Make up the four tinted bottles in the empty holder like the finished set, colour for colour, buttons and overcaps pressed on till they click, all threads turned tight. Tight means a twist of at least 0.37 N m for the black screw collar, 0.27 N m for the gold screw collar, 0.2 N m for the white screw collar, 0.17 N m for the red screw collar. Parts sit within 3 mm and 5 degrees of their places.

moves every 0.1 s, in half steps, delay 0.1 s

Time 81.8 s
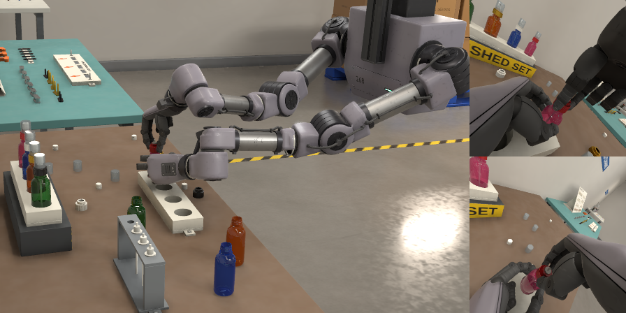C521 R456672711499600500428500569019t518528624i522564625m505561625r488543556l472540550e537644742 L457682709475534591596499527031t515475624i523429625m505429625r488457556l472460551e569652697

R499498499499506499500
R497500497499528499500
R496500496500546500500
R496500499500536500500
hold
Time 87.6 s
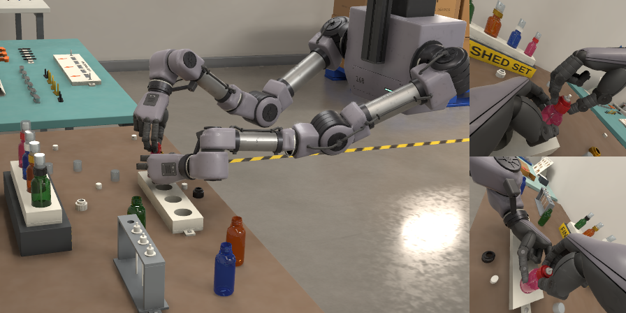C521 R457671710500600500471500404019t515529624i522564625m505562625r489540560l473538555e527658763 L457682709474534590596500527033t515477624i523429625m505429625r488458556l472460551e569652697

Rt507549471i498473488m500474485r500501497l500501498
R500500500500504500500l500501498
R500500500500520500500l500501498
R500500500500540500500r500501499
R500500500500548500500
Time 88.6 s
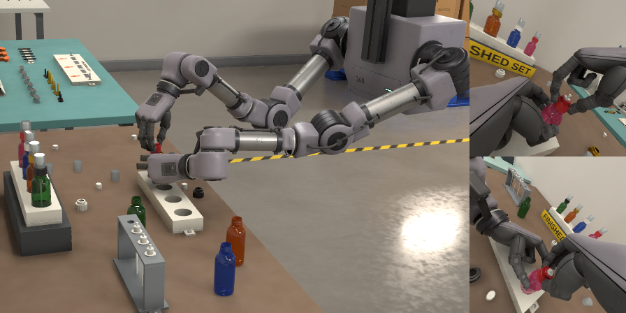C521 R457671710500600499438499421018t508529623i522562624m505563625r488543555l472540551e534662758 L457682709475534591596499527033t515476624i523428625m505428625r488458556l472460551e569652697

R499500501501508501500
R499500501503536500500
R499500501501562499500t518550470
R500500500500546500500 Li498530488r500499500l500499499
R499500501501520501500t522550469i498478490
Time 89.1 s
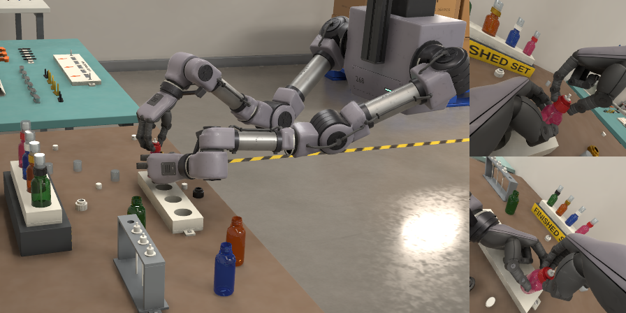C521 R457671710500600500422500438018t505529623i522560624m505563625r488543555l472540551e537663755 L457682709476534591597499526033t515476624i523428626m505428626r488458556l472460551e569652697

hold
R499498501500502500500
Rt522550469i498477489
R500500500 Lt509451474m500530486
R500500500500506500500t523550468i498476489
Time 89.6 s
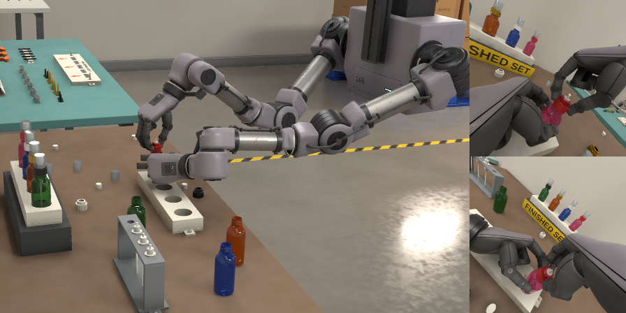C521 R457671710500600499417499444017t507529623i522561624m505562625r488543555l472540551e539663754 L457682709476534591597500526033t514476624i523428625m505428626r488457556l472460550e569652697

R500500500500516500500
R500500500501526499500i498474488m500476486
R501500499501520499500
Rt512541474i497466485m500497500
Rt508539476i497461482m500499503
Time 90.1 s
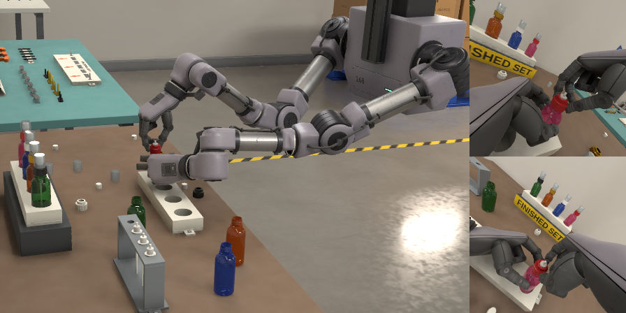C521 R456671711500600500411500454000t520539621i522568626m505538611r488543555l472540551e540663753 L457682707475534590596500527033t516476624i523428625m505428626r488457556l472460550e569652696

R503502494500502500500
hold
R503502494t507538475m500498499
Rt506531483i497469488m500499499 Lt505461484i498523493m500523490
Rt502511496i499489498m500501500 Lt501486497i499508499m500508498
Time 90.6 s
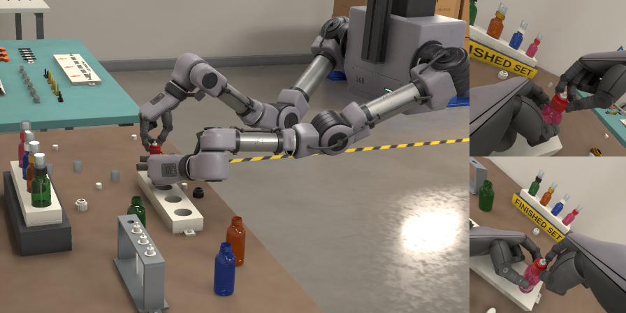C521 R456671711499600500410499456000t520540621i522569626m505537614r488543555l472540551e540663753 L457682707474534590596500528033t517476624i523428625m505428626r488457556l472460550e569652696

R503502494t501500500i500501500 Lt499500500i500499500m500499500
Rt501500500m500502501 Lt499500500
Rt502500499m500502501 Lt500500499m500499500
Ri500500499m500502501 Lt501500500i500500499
Rt502499499i500502500m500504501 Lt501502500i500498500m500498500
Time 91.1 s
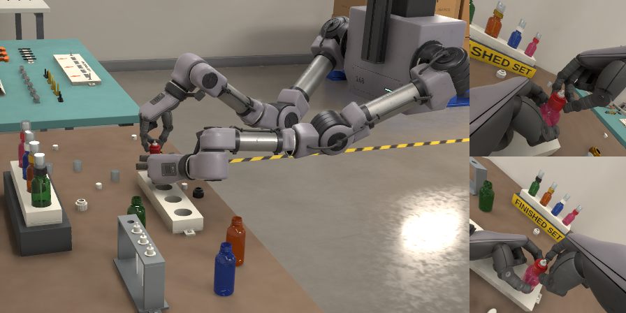C521 R456671711499600500410499456003t519537622i523571626m505538615r488543555l472540551e540663752 L457682709474534590596500527037t516478624i523426625m505426626r488457556l472460550e569652697

Rt500493500i500505499m500513504r500499503l500499502 Lt500507500i501493500m500495499r500501503l500501502
Rt498487502i501508499m500524508r500497506l501498505 Lt499509500i501490501m500491499r500502506l501502505
Rt497483502m500525508r500497506l501497505 Lt499510500i501489500m500491499r500503507l501502506
Rt497490502i500502500m500519505r500498506l500498505 Lt499508500i501491500m500492499r500502506l500502505
Rt498497501i500498500m500510502r500500505l500499504 Li500496500m500497500r500501504l500501504
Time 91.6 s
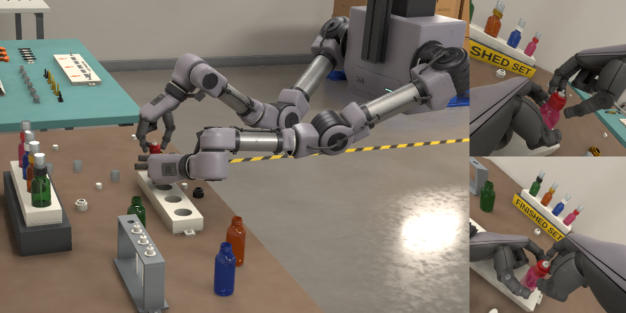C521 R456671710500600500410500456031t517524623i523579625m505561622r489540561l473538555e541663752 L457682709474534590596500527055t516487624i524416625m505417625r489459561l473462555e569652697

Ri500497500m500505501l500500503 Lr500500503
Ri500497500m500502501r500500502 Li500502500m500501500l500500502
Ri500497500 Lt500500501
Ri500497500 Li500503500
Ri500497500
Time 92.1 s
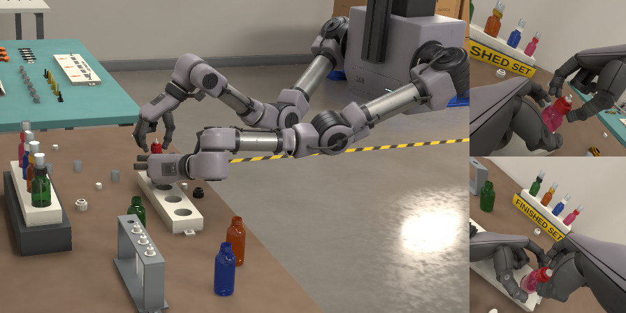C521 R456671710500600500410500456037t515521624i523575625m505572625r489540566l473537559e541663752 L457682709474534590596500527063t515492624i524413625m505414625r489460566l473463559e569652697

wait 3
R500498500
R500488500 L503496491
R499476501t500502500i500499500m500498500 L506490479
R497464509t500504500i500498500 L514480461
R495458523t501520495i499490498m500491497r500500498l500500499 L524474451
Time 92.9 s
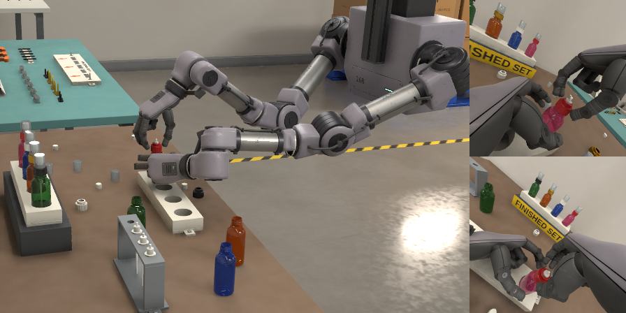C521 R456669710500600500410500456035t516522624i523572625m505571625r489540566l473537559e540662752 L458681707474534590596500527062t515491625i524415625m505414625r489460566l473463560e570653697

R488468549500498500500t499501500i500498500m500499500r500501500l500500501 L540468448
R480486574r500500501l500500501 L559464448
R478502594500498500500t499491502r500500501 L575462452
R476510603 L586460451
R473516606501496499500 L592458451
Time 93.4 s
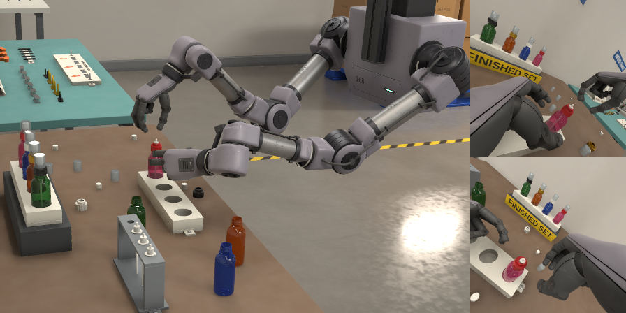C521 R452663726499600500411499455029t515525624i522569625m505569625r489540566l473537560e533663761 L471672693474535590596500528062t515491625i524415625m505414625r489460566l473463560e578665694

R473520606 L592458451
R473524606500498500500 L589458451
R473528603500498500500 L590458453
R474532601500496500500 L592458451
R476536600 L590460450
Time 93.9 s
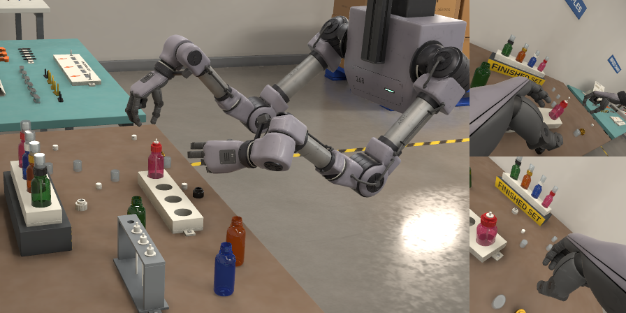C521 R445668754500600500412500452030t515524624i522569625m505569625r489540566l473537560e525670787 L495661680474535590596500528062t515491625i524415625m505414625r489460566l473463560e593677687

R476540600500498500500 L589460451
R477540596500498500500 L587458453
R475544597500498500500 L590456450
R475546592499498501500 L589460451
R475550592499498501500 L590460450
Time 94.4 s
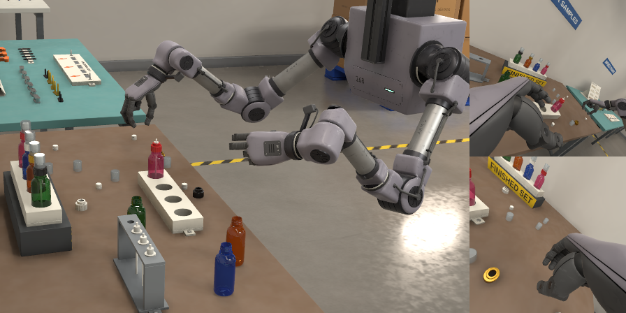C521 R438679781500600500414500450030t515524624i522569625m505569625r489540566l473537560e524671819 L520649667474535590596500528062t515491625i524415625m505414625r489460566l473463560e614680667

R479550587500498500500 L587460450
R482544573500498500500 L575464458
R485534557 L557472468
R489522539 L535484480
R494512521 L517494491
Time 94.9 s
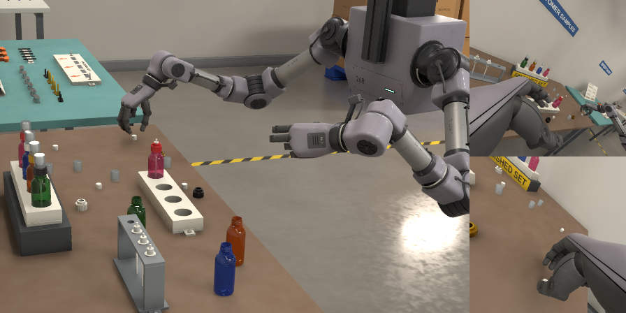C521 R432691802500600499415500448030t515524624i522569625m505569625r489540566l473537560e527666838 L541640655474534590596500528062t515491625i524415625m505414625r489460566l473463560e642668645

R497506509 L503498497
hold
hold
L500500500
hold
hold
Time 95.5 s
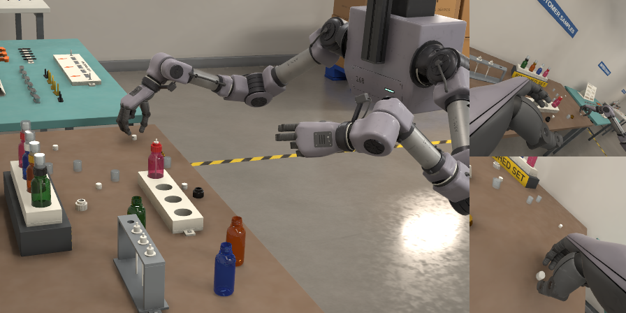C521 R431693805500600500414500448030t515524624i522569625m505569625r489540566l473537560e527665840 L543639654474534590596500527062t515491625i524415625m505414625r489460566l473463560e645666644

R499508499
R499516499t500502500i500499500m500499500
R497520497t500506500i500496500m500495500
R497518497
R499510499t500505500i500496500m500495500
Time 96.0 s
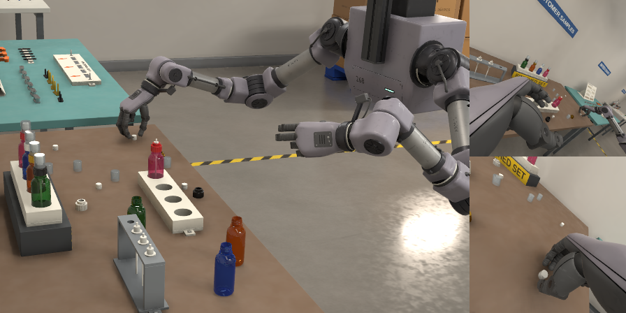C521 R431697805500600500414500448024t515528624i522567625m505566625r489540566l473537560e528666838 L543639654474534590596500527062t515491625i524415625m505414625r489460566l473463560e645666644

R500504500t500504500i500496500m500495500
Rt500504500i500496500m500495500
Rt500504500i500495500m500495500
Rt500504500i500495500m500495500
Rt500502500i500495500m500498500
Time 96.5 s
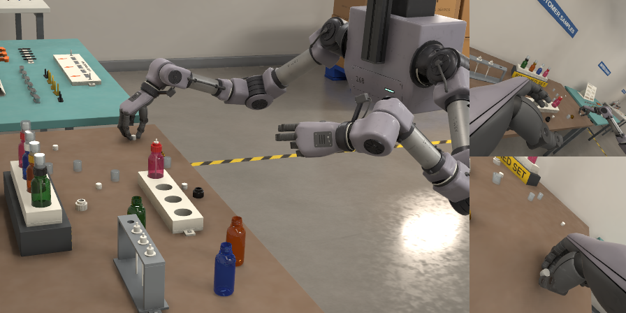C521 R431698805500600500414500448011t515534625i522561625m505559625r489540566l473537560e528667838 L543639654474534590596500527062t515491625i524415625m505414625r489460566l473463560e645666644

Ri500499500
Rt501508498i500498499m500497499r500500499l500500499
R500492500t501513496i500496498m500495497r500500497l500500497
R500478500t501511496
R500458500i500494498m500494497r500500497l500500497
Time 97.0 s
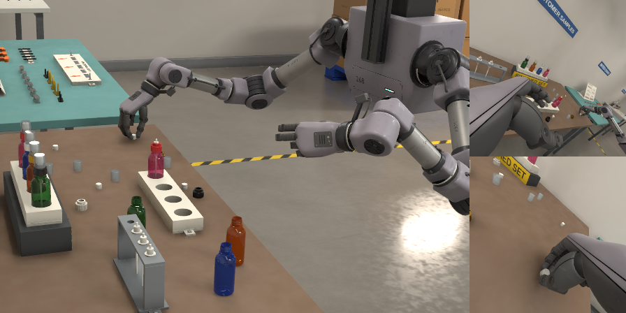C521 R431696805500600500414500448009t515535624i522560625m505558625r489540564l473537558e528667838 L543639654474534590596500527062t515491625i524415625m505414625r489460566l473463560e645666644

R500444500t501510497m500494498r500500497l500500498
R500450500l500500498
R499468501t501511497r500500497l500500498
R500486500501498499500l500500498
Rt501512496i499493498r500501497l500501498
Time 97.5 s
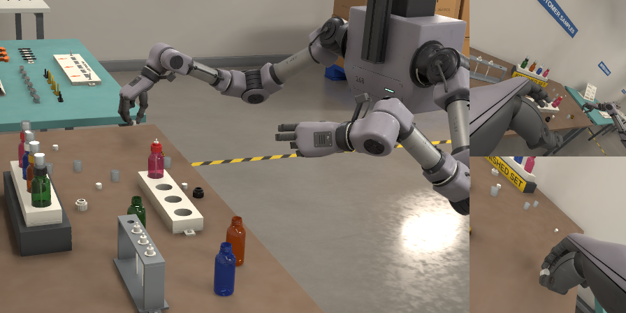C521 R431685805500600500415500448008t515535624i522560625m505558625r489540560l473537554e525663840 L543639654474534590596500527062t515491625i524415625m505414625r489460566l473463560e645666644

R500500500500500500500m500494497l500501498
Rr500501498l500501498
R500500500t501513496m500493497r500501498 B501501500
Rl500501499 B505507505
Rr500501499 B513518514
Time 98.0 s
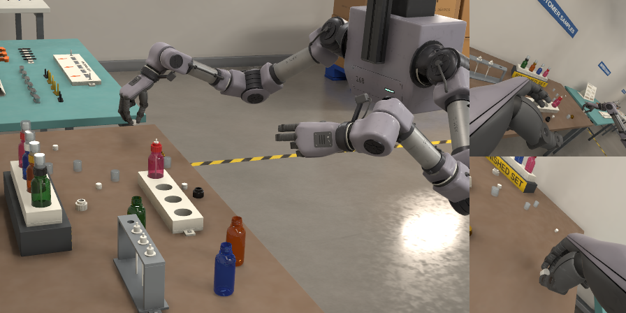C521 R431685805500600500415500448008t515535624i522559625m505558625r488542556l473539552e525663839 L543639654474534590596500527062t515491625i524415625m505414625r489460566l473463560e645666643

Rl500501499 B521530522
Ri499492497r500501500 B527540529
Rt501514495 B531546533
Rl500501500 B532548534
B529544532
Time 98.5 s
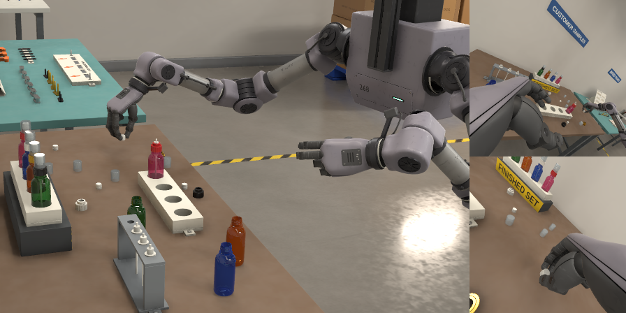C521 R427685762500600500420500439008t515535624i522559625m505558625r488543556l472540551e518663810 L554639623465534587593500537062t515491625i524415625m505414625r489460566l473463560e655666625

B524535526
B517524519
B508512509
hold
hold
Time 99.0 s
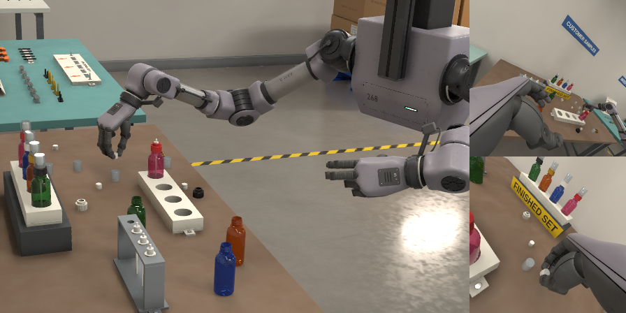C521 R427685730500600500425500434008t515535624i522559625m505558625r488543556l472541551e514663780 L564639601459534585590500543062t515491625i524415625m505414625r489460566l473463560e666666608

hold
hold
hold
hold
hold
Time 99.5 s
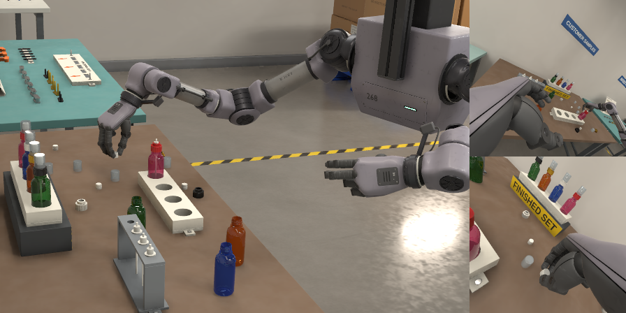C521 R427685731500600500425500434008t515535624i522559625m505558625r488543556l472541551e514663781 L564639601459534585590500543062t515491625i524415625m505414625r489460566l473463560e666666609

hold
R508486494500498500500
R518470487
R530450479500496500500
R544432470499492501500
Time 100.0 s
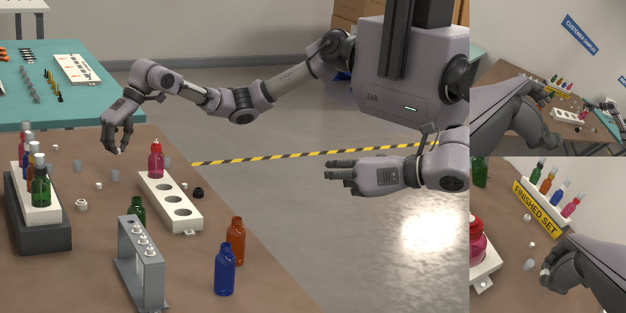C521 R430681729500600500426500433008t515535624i522559625m505558625r488543556l472541551e514662781 L564639601459534585590500543062t515491625i524415625m505414625r489460566l473463560e666666608

R557424462499490501500
R563428455499488499500
R569436449499488499500
R572446449500488500500
R566464455500488500500
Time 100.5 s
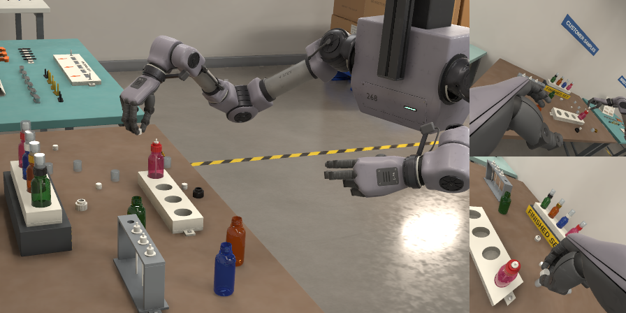C521 R449661716498600500433498425008t515535624i522559625m505558625r488543556l472541551e513662779 L564639601459534585590500543062t515491625i524415625m505414625r489460566l473463560e666666608

R555478461499490499500
R534490475499492499500
R518496487
R508498494
hold
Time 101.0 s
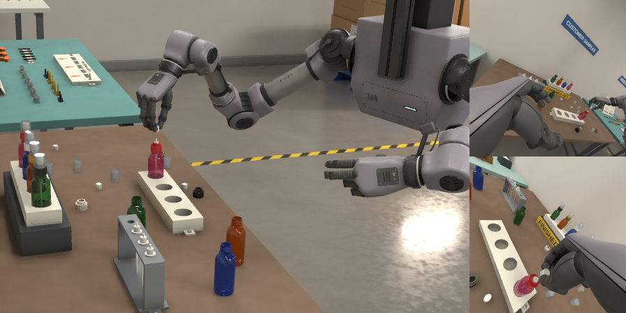C521 R457657710498600499438498422008t515535624i522559625m505558625r488543556l472541551e513664775 L564639601459534585590500543062t515491625i524415625m505414625r489460566l473463560e666666608

R500500500
hold
hold
hold
R503510503
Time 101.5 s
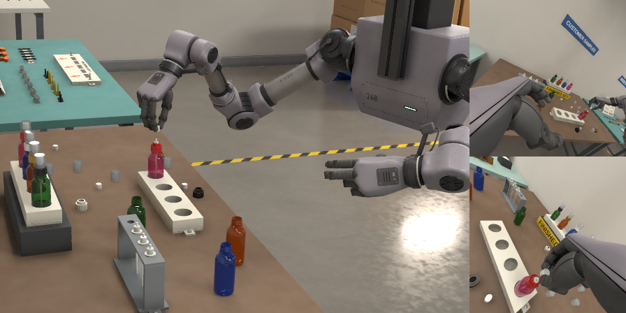C521 R457657710499600499438498422008t515535624i522559625m505558625r488543556l472541551e513664774 L564639601459534585590500543062t515491625i524415625m505414625r489460566l473463560e666666608

R506518505
R504522504
R500520503
R497514500
R496510499
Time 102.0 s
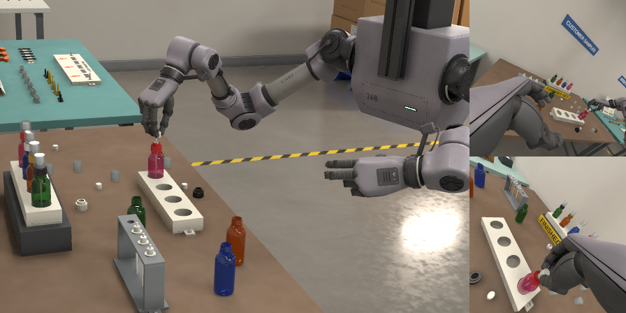C521 R458662711499600499438498422008t515535624i522559625m505558625r488543556l472541551e515665778 L564639601459534585590500543062t515491625i524415625m505414625r489460566l473463560e666666608

R496508499
R496508499
R499510499
R500510500
R501506501
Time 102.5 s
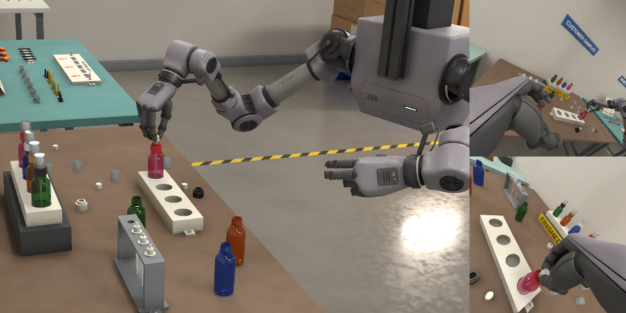C521 R457665711499600499438498422008t515535624i522559625m505558625r488543556l472541551e516667777 L564639601459534585590500543062t515491625i524415625m505414625r489460566l473463560e666666608

hold
hold
R503504500t504527489i499486495m500487493r500499501l500499501
R503508500t507542476i498477490m500479488
R504514501t509549467i498472486m500475484
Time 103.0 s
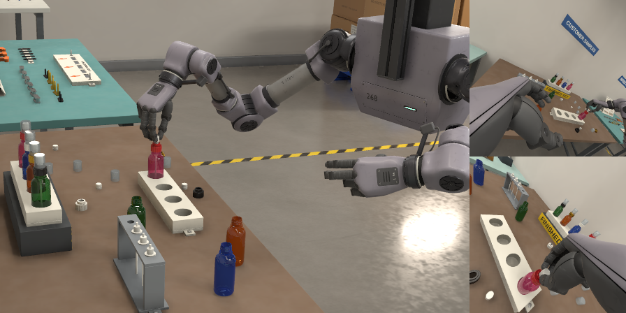C521 R457665711498600499438498422007t515536624i521559625m505557625r488542556l472540551e516667778 L564639601459534585590500543062t515491625i524415625m505414625r489460566l473463560e666666608

R509522503r500501500
R510530504r500501499
R514536505501500499500t509547467i498473486l500501499
R517542505
R514544505
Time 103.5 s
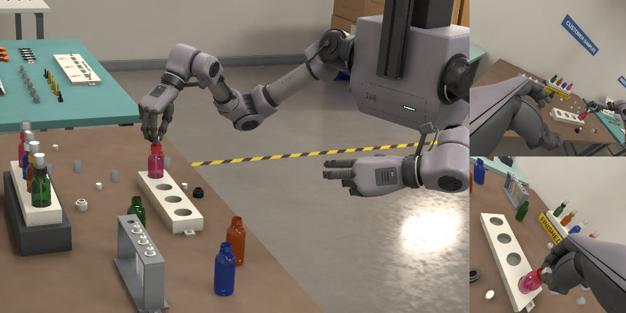C521 R458666711496600498438496422004t513539623i521558625m505559625r488543556l472540551e518667781 L563639601459534585590500543062t515491625i524415625m505414625r489460566l473463560e666666609

R513542507
R513540507
R507528504
R503516503
R499504501
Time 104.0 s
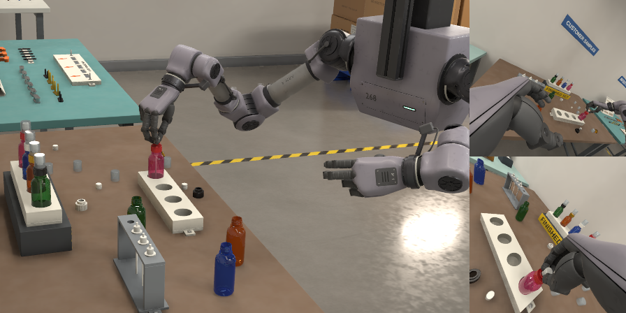C521 R458667711496600497438496422004t510539623i521556624m505559624r488543556l472541551e518668782 L563639601459534585590500543062t515491625i524415625m505414625r489460566l473463560e666666609

R497496500
R496488499
R496484499
R497486500
R500490500
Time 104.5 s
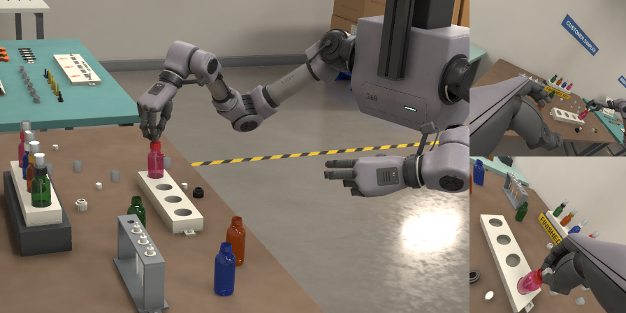C521 R457664711498600499438498422004t510539623i521556624m505559625r488543556l472541551e516667778 L564639601459534585590500543062t515491625i524415625m505414625r489460566l473463560e666666608

R500494500
R500498500t513544471i498477489m500473485
Rt512540475i498480490m500475486
hold
Rt511535481i499483492m500478489
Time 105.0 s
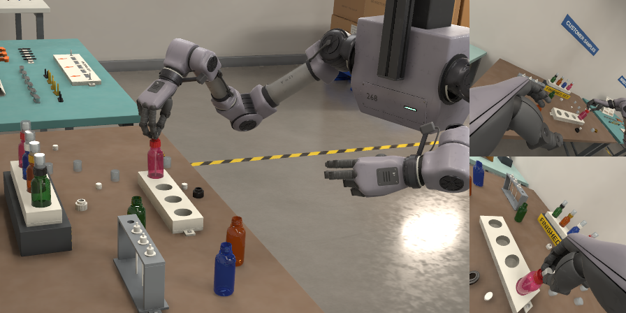C521 R457663711498600499438498422004t509539623i521556624m505559625r488543556l472541551e516666777 L564639601459534585590500543062t515491625i524415625m505414625r489460566l473463560e666666608

Rm500479489
hold
Rt509535481
hold
R500502500
R500510500
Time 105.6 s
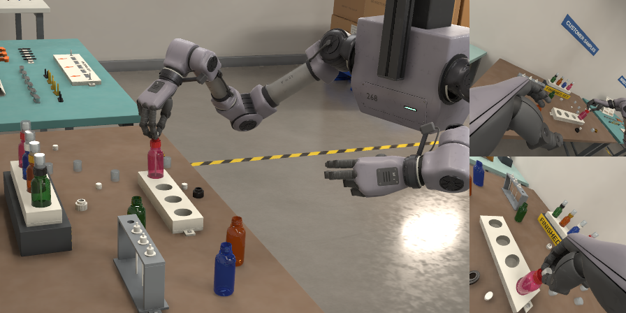C521 R457663711498600499438498422005t511538623i521557625m505559625r488543556l472541551e516666777 L564639601459534585590500543062t515491625i524415625m505414625r489460566l473463560e666666608

R500520500
R501518501
R500510500t506527487i499486494m500484492
Rt502510497i500495498m500494498
R500504500t500499500i500501500m500500501
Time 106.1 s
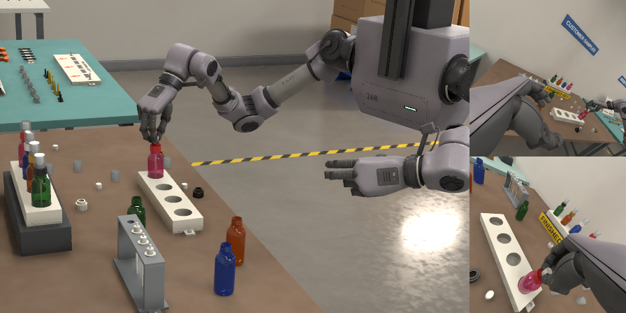C521 R457666711498600499438498422005t511538623i521557625m505559625r488543556l472541551e517667778 L564639601459534585590500543062t515491625i524415625m505414625r489460566l473463560e666666608

Rm500501500
Ri500501500
Rt500501499i500501500m500502500
Rt500498499i500503500m500504500
Rt501492500i501507500m500508500r500499503l500499502
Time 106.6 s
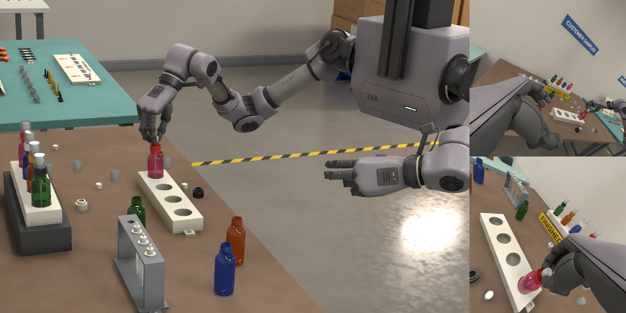C521 R457666711498600499438498422010t511535623i522560625m505560625r488543556l472541551e517668778 L564639601459534585590500543062t515491625i524415625m505414625r489460566l473463560e666666608

Rt503491501i501508500m500509501r500499505l501498505
Rt503495501i500505500m500504500r500499505l501497505
Rt503499501i500501500m500499500r500499505l500498505
Ri500498501m500497500r500499505l500499504
Rr500499504
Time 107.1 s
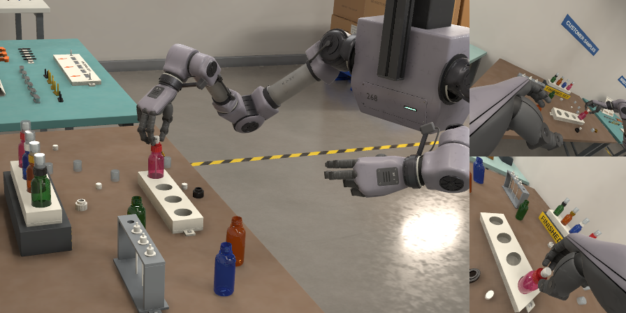C521 R457667711498600499438498422024t514528624i522567625m505567625r489541563l473537557e517668778 L564639601459534585590500543062t515491625i524415625m505414625r489460566l473463560e666666608

Ri500499500
R500498500r500499501l500500501
R500488500
R496478502t500498500i500502500m500502500
R481470509500506500500t500495500i501506500m500505500
